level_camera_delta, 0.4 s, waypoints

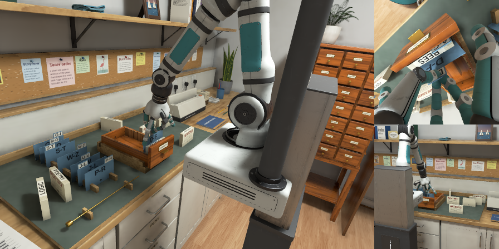R -101 427 912, -13 97 19, -84 -21 49, 0, tips 0 -4 144, 89 -29 145, 5 7 148, -5 7 147, -100 -32 140. Base. Camera 1410, 4 39 92, 99 -10 0

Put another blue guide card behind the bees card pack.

R502506501498500502522t500519486i500500500m486481483r514481483l500500500 B500500500
